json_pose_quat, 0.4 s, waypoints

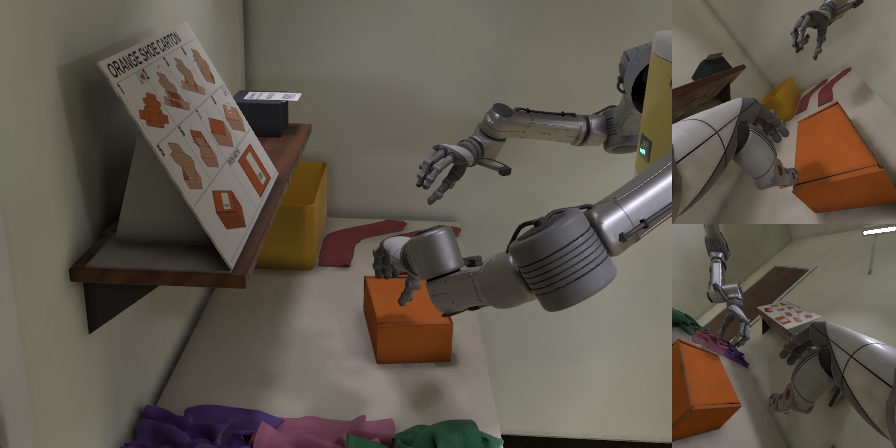R 475 -345 250, 59 45 -67, 36 60 71, 57, tips 13 15 134, 25 90 135, 7 87 135, -10 43 71. L 560 -45 161, 13 -38 -91, -30 86 -40, 52, tips 13 -17 134, 25 -85 135, 6 -84 135, -11 -85 131. Base. Camera 673 1338 803, 0 -94 -35, -100 -1 1
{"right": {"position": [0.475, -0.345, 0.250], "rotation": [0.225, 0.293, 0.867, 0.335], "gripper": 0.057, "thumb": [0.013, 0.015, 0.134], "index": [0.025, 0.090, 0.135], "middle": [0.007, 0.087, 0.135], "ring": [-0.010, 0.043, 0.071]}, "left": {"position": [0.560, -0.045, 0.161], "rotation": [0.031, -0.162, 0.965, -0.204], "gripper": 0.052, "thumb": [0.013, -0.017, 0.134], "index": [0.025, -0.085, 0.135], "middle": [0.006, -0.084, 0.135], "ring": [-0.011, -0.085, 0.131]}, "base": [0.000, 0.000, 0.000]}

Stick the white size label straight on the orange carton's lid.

{"right": {"position": [0.498, -0.327, 0.300], "rotation": [0.335, 0.313, 0.787, 0.413], "gripper": 0.030, "thumb": [0.015, 0.029, 0.134], "index": [0.025, 0.072, 0.135], "middle": [0.007, 0.074, 0.135]}}
